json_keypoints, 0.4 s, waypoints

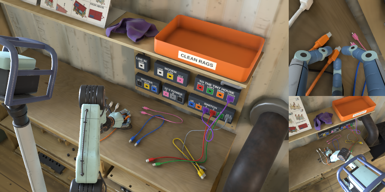R 560 222 20, 86 -9 -51, 12 -92 38, 22, tips 0 -19 146, 17 10 146, -15 10 146. Base. Camera -358 -457 1298, 61 37 -70, 52 -86 0
{"arm": {"points": [457.3, 233.8, 81.0, 557.5, 241.5, 12.3, 562.6, 203.3, 28.1], "thumb": [0.0, -19.4, 146.5], "index": [16.7, 9.5, 146.5], "middle": [-14.9, 10.1, 146.2]}, "base": [0.0, 0.0, 0.000]}

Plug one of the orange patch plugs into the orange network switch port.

{"arm": {"points": [455.5, 232.4, 76.4, 556.6, 234.8, 10.2, 560.3, 207.9, 21.3], "thumb": [0.0, -14.2, 146.7], "index": [9.8, 6.0, 146.5], "middle": [-13.6, 7.9, 146.8]}, "base": [0.3, 0.0, 0.000]}
